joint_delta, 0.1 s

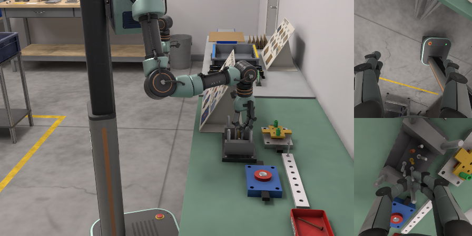R joints -5 26 103 31 -92 -9, 405 -342 105, 6 8 -99, 96 26 8, 0, tips 0 -9 146, 12 7 147, -12 5 145. L joints -43 72 130 49 -68 131, 254 370 155, 0 0 -100, 0 -100 0, 126, tips 0 75 145, 12 -74 147, -12 -74 147. Torso joints 919. Base. Camera -177 -1666 783, 21 89 -40, 97 -24 -2

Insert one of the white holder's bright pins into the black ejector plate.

R502496492496505496500t500503499i500495498m500500500 B500500500
